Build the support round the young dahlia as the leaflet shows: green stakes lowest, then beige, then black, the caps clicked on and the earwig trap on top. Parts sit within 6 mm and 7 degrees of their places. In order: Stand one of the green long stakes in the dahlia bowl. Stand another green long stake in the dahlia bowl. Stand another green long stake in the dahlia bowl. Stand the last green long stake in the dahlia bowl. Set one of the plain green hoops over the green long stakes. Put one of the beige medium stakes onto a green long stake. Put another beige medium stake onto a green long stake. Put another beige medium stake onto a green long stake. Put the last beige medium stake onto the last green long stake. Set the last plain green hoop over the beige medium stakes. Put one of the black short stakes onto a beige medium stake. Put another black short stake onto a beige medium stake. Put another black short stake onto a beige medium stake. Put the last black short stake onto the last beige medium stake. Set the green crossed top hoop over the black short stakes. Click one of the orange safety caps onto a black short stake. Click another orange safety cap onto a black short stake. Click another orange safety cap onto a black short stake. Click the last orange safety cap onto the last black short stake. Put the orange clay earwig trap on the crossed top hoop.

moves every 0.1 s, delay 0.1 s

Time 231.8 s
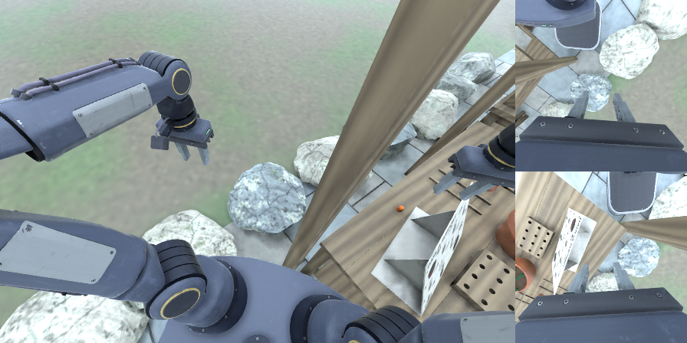C555 R614608312500600500404500529046e579532244 L460608339500600500404500528045e422536272

hold
hold
hold
R504501504501502499500
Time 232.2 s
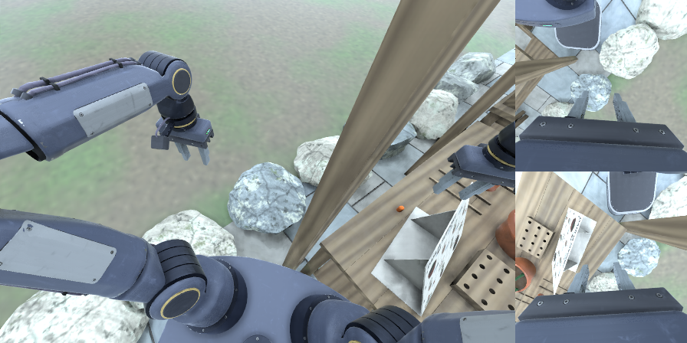C555 R614608312500600500404500529046e579532245 L460608339500600500404500528045e423536272

R510504511503505498500
R516516520504508497500
R521529526506510495500
R525538531507512494500
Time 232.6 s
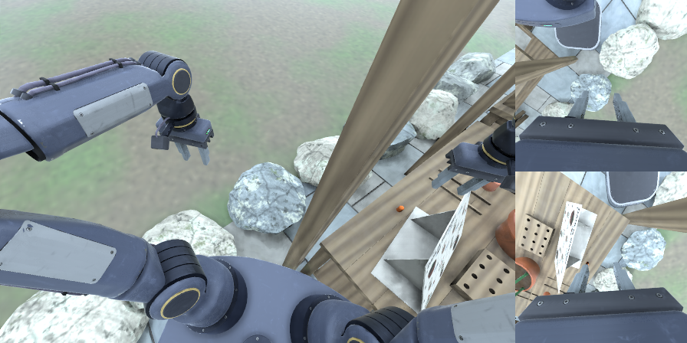C555 R619613319504600504407502537046e578532251 L460608339500600500404500528045e423536272

R527541532507513494500
R528542533508513494500
R528541532508513494500
R528541532508513494500
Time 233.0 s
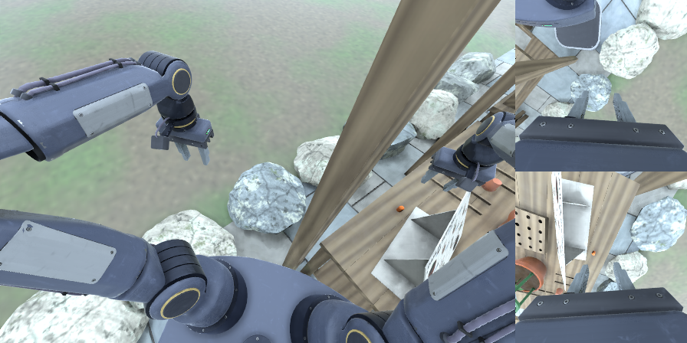C555 R631631333514598512416505554046e578537270 L460608339500600500404500528045e422536271

R528543532508513494500
R527542531508512494500
R527544530508512494500
R527545528508512494500
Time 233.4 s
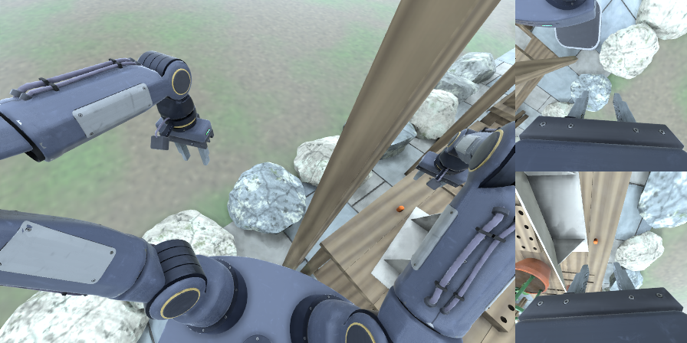C555 R643650348525595519429505570046e582549288 L460608339500600500404500528045e422536271

R527546525507512494500
R526547521507511495500
R525549517506510495500
R524551512506509496500
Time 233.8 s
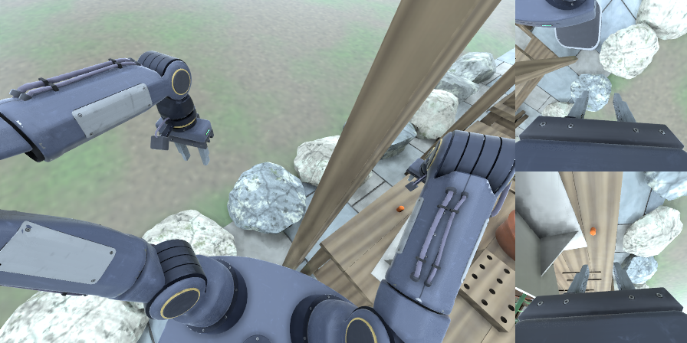C555 R655672358536591522442503582046e587567303 L460608339500600500404500528045e422536271

R523554507505508496500
R520554500504506497500
R517553495503504498500
R513545491502502498500
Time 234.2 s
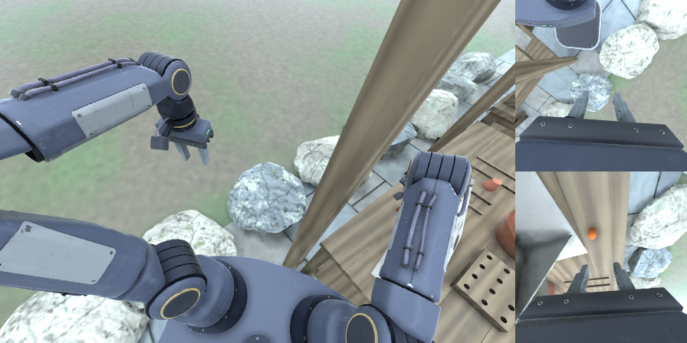C555 R665696360543587523452501587046e592589312 L460608339500600500404500528045e422536271

R508537489
R503526493
R500516498501500500500
R499507499
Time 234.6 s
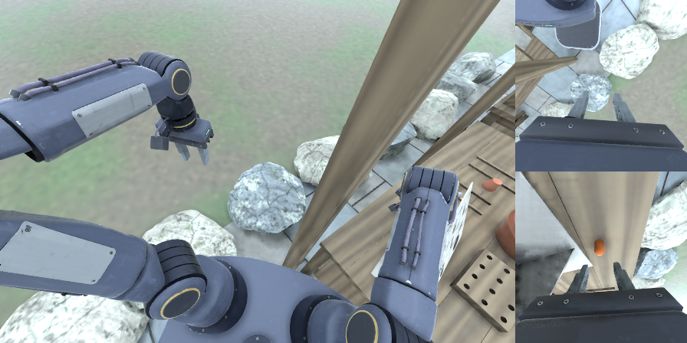C555 R668710357544587524453500588046e597602312 L460608339500600500404500528045e422536271

hold
R500499499
hold
R500500499
R498507498
R497514497
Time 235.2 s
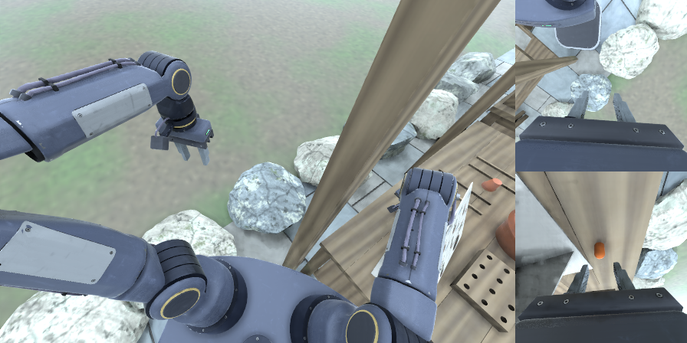C555 R668712357544587524453500588046e598604312 L460608339500600500404500528045e422536271

R498517498
R499516499
R499514499
R499511499
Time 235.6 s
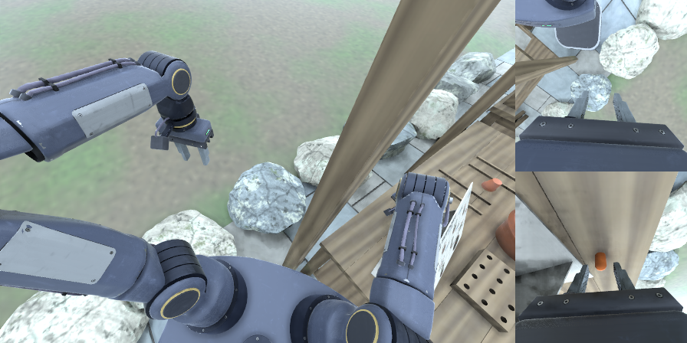C555 R667719356544587524453500588046e598610312 L460608339500600500404500528045e422536271

R500506499
hold
hold
R499499499500500500460
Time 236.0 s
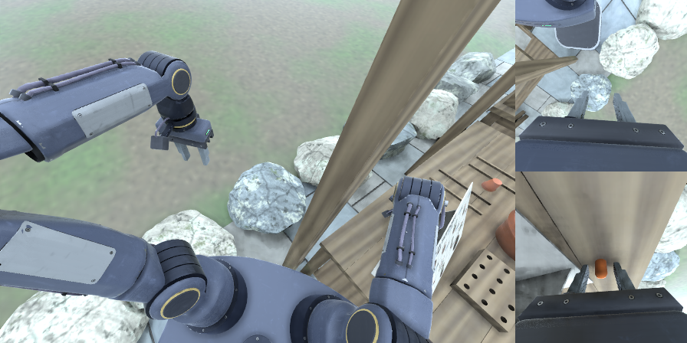C555 R667722356544587524453500588046e598613312 L460608339500600500404500528045e422536271

R499499499500500500460
R499499499500500500460
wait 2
R500499500500500500466
hold
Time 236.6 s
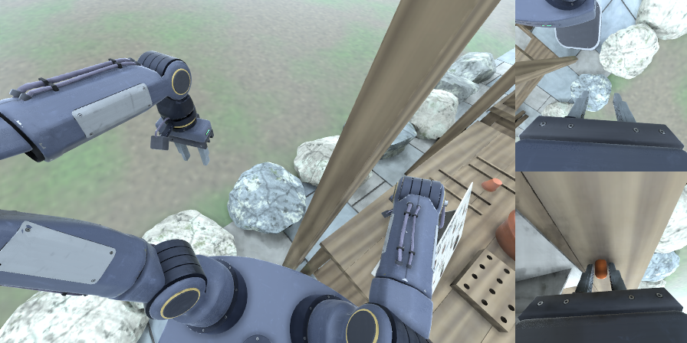C555 R667722356544587524453500588022e598613312 L460608339500600500404500528045e422536271

hold
hold
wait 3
R499486500
R498471502
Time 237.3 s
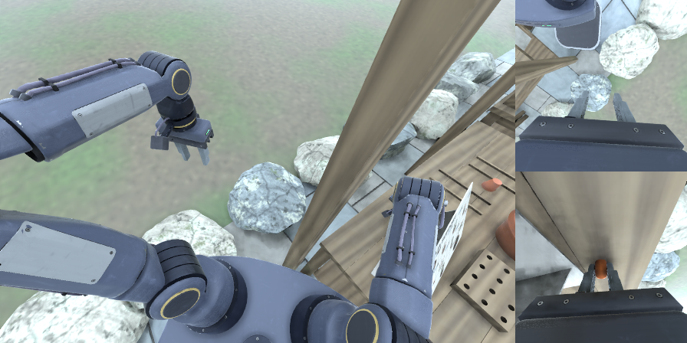C555 R667722356544587524453500588021e598613312 L460608339500600500404500528045e422536271

R496455506
R494446509
R495439510
R494439510e481460499
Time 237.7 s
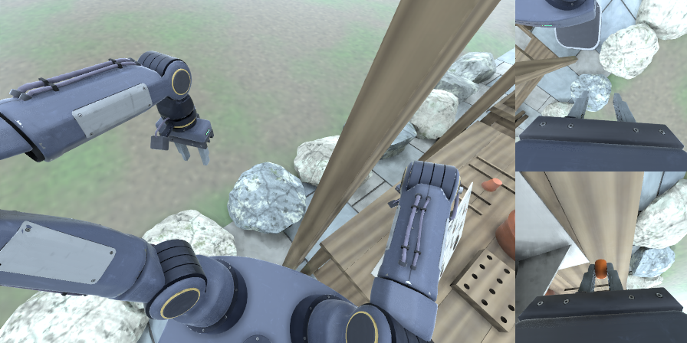C555 R665701359544587524452500588021e595598313 L460608339500600500404500528045e422536271

R494441509
R494439510
R495440507
R496440504
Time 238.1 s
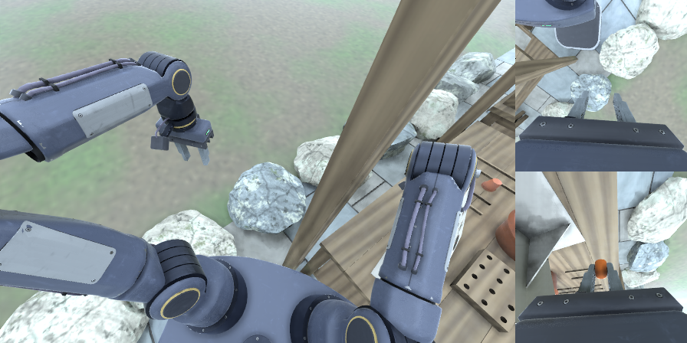C555 R663675364544587524453500588021e587580311 L460608339500600500404500528045e422536271

R497440494
R498444481
R501451466
R503460454
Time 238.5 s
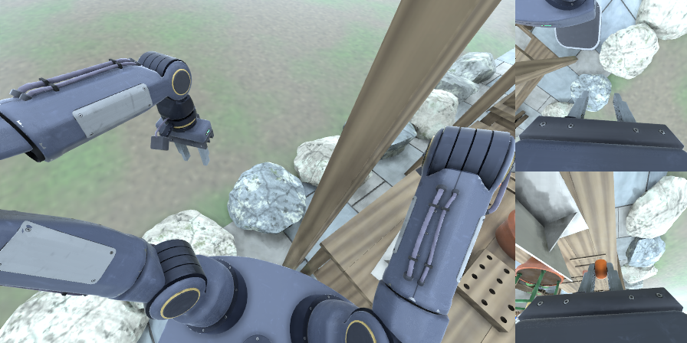C555 R662653361544587524453500588021e582564303 L460608339500600500404500528045e422536271

R506472447
R507480444
R507484440
R507487439
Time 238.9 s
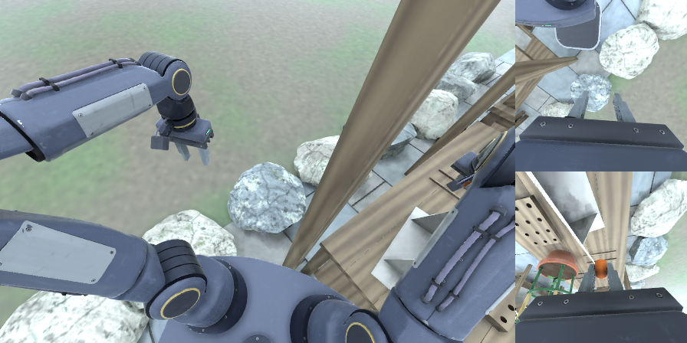C555 R664638336544587524453500588021e582548287 L460608339500600500404500528045e422536271

R505488441
R503487440
R497485441
R492483444
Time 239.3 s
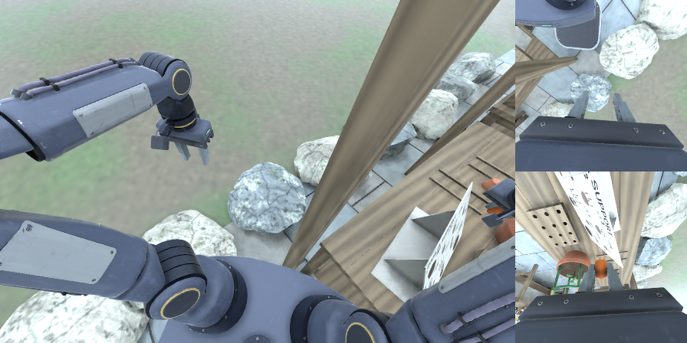C555 R666633313544587524453500588021e584538267 L460608339500600500404500528045e422536272

R488487459
R486490473
R486491480e498498456
R485492480e509505438
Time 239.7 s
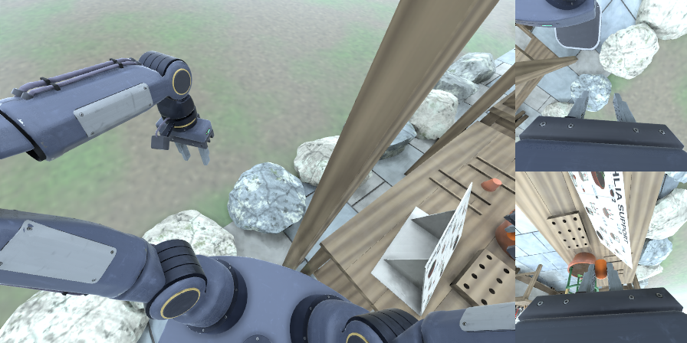C555 R660627293544587524452500588021e580533246 L460608339500600500404500528045e423536272

R482493480e517515426
R474489479500500500500e512522423
R465485480e501523433
R456482483e492522444
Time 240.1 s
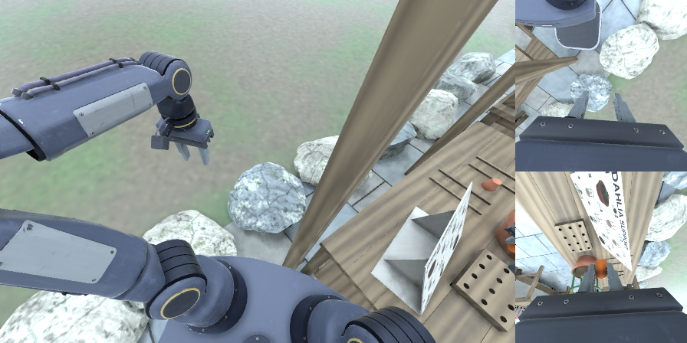C555 R650623285543587524452499588021e584538216 L460608339500600500404500528045e422536272

R447482489e489519456
R442484496499500500500e491515469
R441486502e495511481
R441487505e500508490
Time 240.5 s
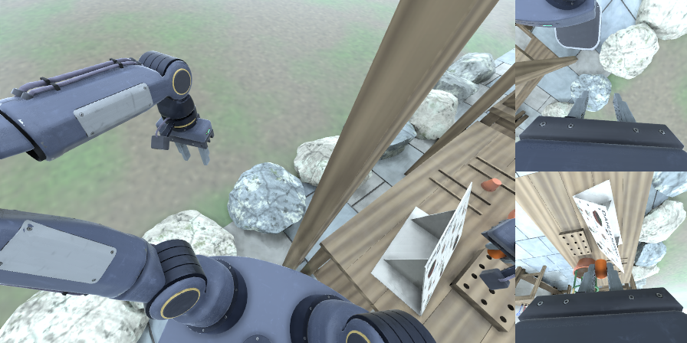C555 R627616281545586524453500588021e581547195 L460608339500600500404500528045e423536272

R439488507e504504497
R441488507e506499505
R443489507e508495511
R452491506
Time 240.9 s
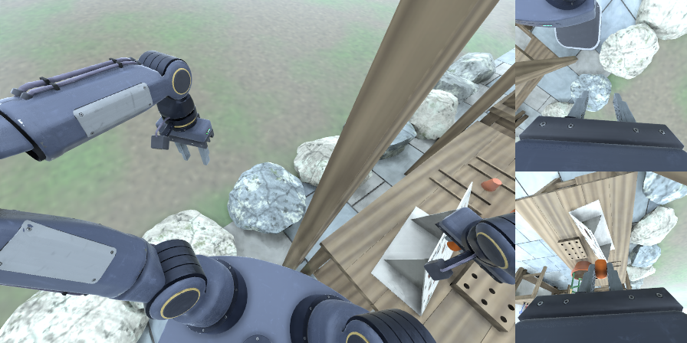C555 R602609284545586524453500588021e582550192 L460608339500600500404500528045e423536272

R464494504
R478497502
R490499501
hold
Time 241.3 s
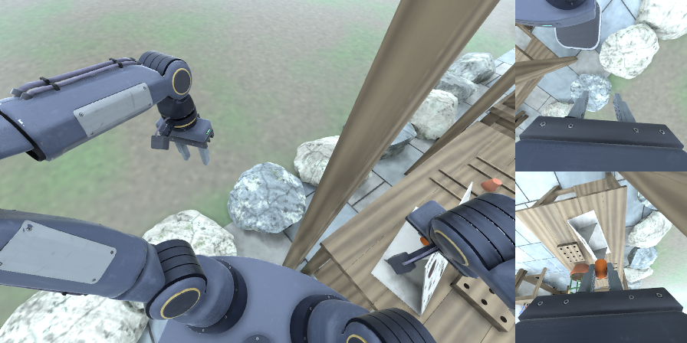C555 R589607286544586524453500588021e584547197 L460608339500600500404500528045e423536272

hold
hold
hold
R500500501
hold
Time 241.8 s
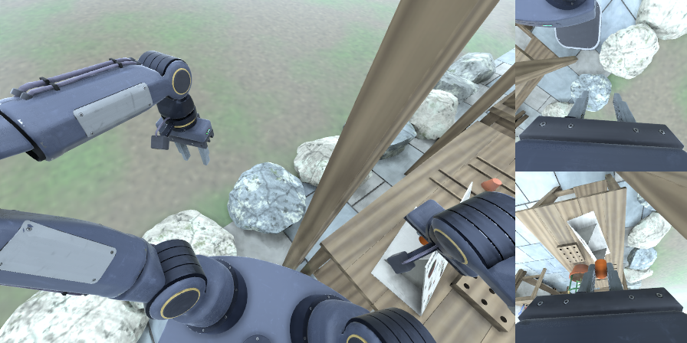C555 R588607286544587524453500588021e584547197 L460608339500600500404500528045e423536272

hold
hold
B499499500
B496497501
B493493503
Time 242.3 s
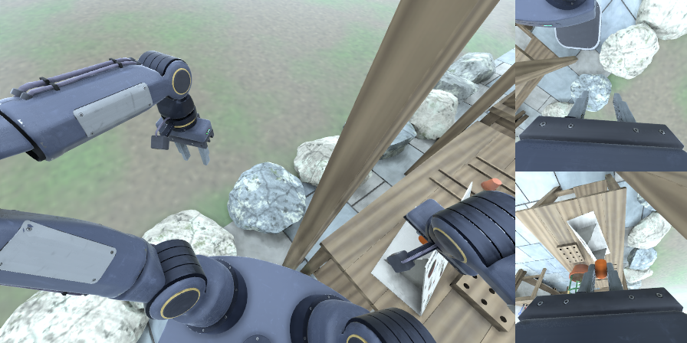C555 R588607286544587524453500588021e584547197 L460608339500600500404500528045e423536272

B489489505
B485486506
B481484507
B478480508
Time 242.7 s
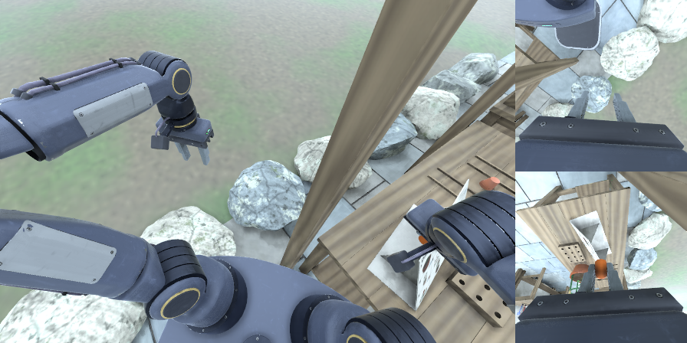C555 R588607286544587524453500588021e583547198 L460608339500600500404500528045e422536273

B474476509
B471473511
B468471512
B466469513
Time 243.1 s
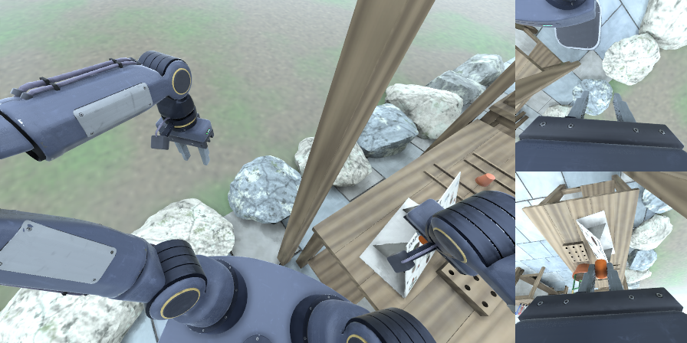C555 R588607286544587524453500588021e583547199 L460608339500600500404500528045e422536274

B463465514
B460462515
B457460516
B455459517
